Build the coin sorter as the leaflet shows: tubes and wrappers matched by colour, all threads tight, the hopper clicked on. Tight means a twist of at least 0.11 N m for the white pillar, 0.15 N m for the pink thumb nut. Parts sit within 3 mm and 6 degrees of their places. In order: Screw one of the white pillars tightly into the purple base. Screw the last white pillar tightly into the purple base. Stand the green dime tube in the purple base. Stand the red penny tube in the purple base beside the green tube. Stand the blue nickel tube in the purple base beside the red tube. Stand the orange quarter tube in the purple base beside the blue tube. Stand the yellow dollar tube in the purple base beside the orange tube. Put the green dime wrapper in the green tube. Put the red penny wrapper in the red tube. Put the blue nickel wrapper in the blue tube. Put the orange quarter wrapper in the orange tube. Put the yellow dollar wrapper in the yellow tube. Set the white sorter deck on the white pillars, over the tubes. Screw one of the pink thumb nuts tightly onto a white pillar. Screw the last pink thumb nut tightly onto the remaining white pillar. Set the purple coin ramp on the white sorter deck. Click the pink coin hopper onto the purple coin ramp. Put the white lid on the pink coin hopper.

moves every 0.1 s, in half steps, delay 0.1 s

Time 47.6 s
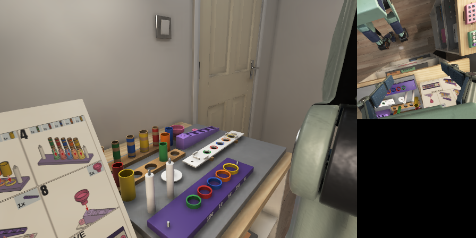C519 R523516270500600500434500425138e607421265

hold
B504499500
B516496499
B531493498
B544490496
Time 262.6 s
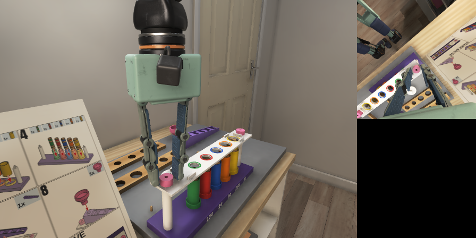C519 R496549322500600500414500450030e563427296

R499500502500390500500
R500500500500388500500
R500500500500388500500
R500500500500388500500e503500511
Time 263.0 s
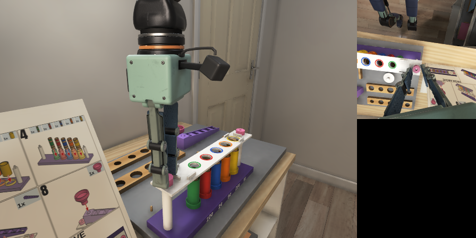C519 R496549322500600500478500402030e564427300

R500500500500390500500
R500500500500390500500
R499500502500390500500
R500500500500392500500
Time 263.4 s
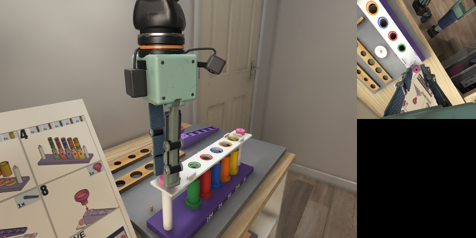C519 R496549322500600500557500418030e564427303

R500500500500410500500
R500500500499432502489
R500500500499464502500
hold
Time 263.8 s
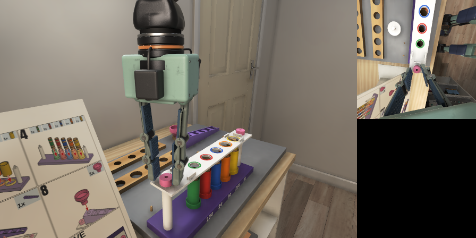C519 R496549322500600500596500471030e565427306

hold
R497500501500500500495
R497500501500500500495
hold
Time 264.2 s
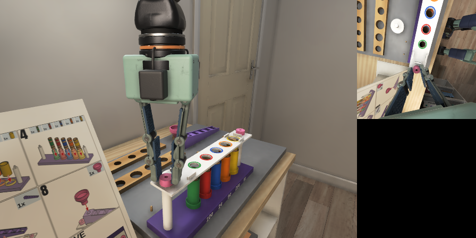C519 R496549322500600499597500477022e565427306

hold
R497500501500528500500
R498500499500558500500
R498500499500586500500
R498500499500602500500
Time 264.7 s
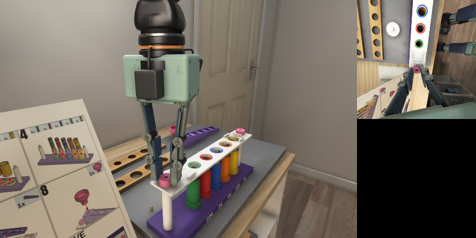C519 R496549322500600499591500458022e565427306

R498500499500610500500e493500477
R498502499500612500500
R498502499500612500500
R500502500498614499500
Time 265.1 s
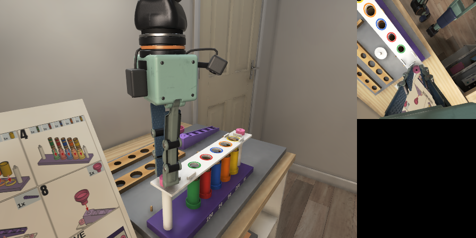C519 R496549322500600500535500406022e564427302

R498502499498610499500
R499502497498610499500
R499502497500610500500
R498502499500610500500e493506477
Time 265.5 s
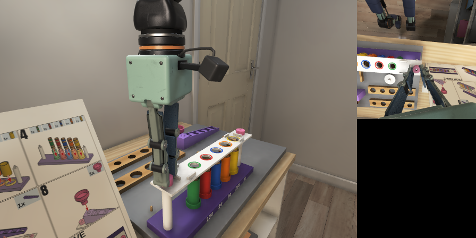C519 R496549322500600500454500411022e563427298

R498502499498610499500
R497502498498610499500
R497504498500610500500
R497504498500610500500
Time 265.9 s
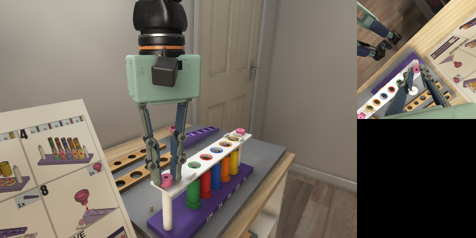C519 R496549322500600500403500474022e562428294

R497504498500610500500e490508471
R497504498500612500500
R497504498500612500500
R497504498500610500500
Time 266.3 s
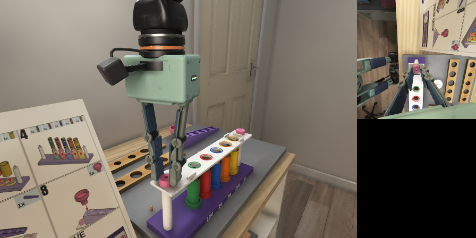C519 R496549322500600500415500553022e560429288

R497504498498608499500
R496504500498610499500e483516462
R496504500500610500500
R497504498501608498500
